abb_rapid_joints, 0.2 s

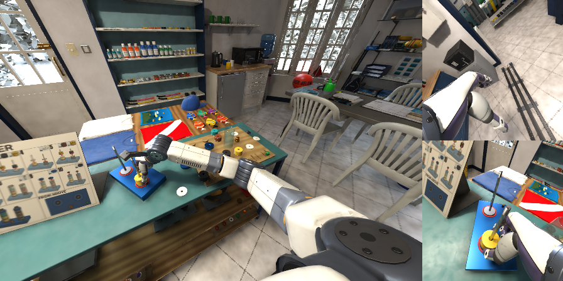R joints 58 18 -58 89 45 -68 53, 615 41 67, -11 35 -93, 98 21 -3, 27, tips 15 18 124, 15 74 126, 6 45 62, -10 43 56, -22 42 51. L joints 83 134 -59 105 67 -98 61, 100 731 304, 0 0 -100, 12 -99 0, 96, tips 15 12 123, 21 -106 124, 4 -106 125, -13 -107 122, -28 -104 102. Torso joints 629. Base. Head -28 37. Camera 127 -41 555, 71 -38 -60, -47 -88 0
T_ROB_R: MoveAbsJ [57.7,18.0,-58.2,88.6,45.3,-68.4,52.9], vmax, fine, tool0;
T_ROB_R: g_MoveTo 26.9;
T_ROB_R: Set_thumb [15.1,17.9,124.2];
T_ROB_R: Set_index [15.0,74.2,125.7];
T_ROB_R: Set_middle [6.3,45.4,62.4];
T_ROB_R: Set_ring [-10.2,43.3,55.9];
T_ROB_R: Set_little [-22.1,42.1,51.1];
T_ROB_L: MoveAbsJ [83.5,134.5,-59.2,104.5,66.7,-98.5,60.6], vmax, fine, tool0;
T_ROB_L: g_MoveTo 96.0;
T_ROB_L: Set_thumb [15.0,12.0,123.1];
T_ROB_L: Set_index [21.1,-105.7,124.2];
T_ROB_L: Set_middle [4.0,-106.2,125.3];
T_ROB_L: Set_ring [-12.6,-106.9,121.5];
T_ROB_L: Set_little [-28.2,-104.4,102.2];
Set_torso [629.2];
Set_base [0.0,0.0,0.0];
Set_head [-28.2,36.8];

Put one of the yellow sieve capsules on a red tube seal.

T_ROB_R: MoveAbsJ [57.7,18.0,-58.2,88.6,45.3,-68.4,52.8], vmax, fine, tool0;
T_ROB_R: g_MoveTo 31.7;
T_ROB_R: Set_thumb [15.2,13.9,124.2];
T_ROB_R: Set_index [15.0,78.2,125.7];
T_ROB_R: Set_middle [6.4,44.6,63.0];
T_ROB_R: Set_ring [-10.3,43.6,55.7];
T_ROB_R: Set_little [-21.4,41.3,50.7];
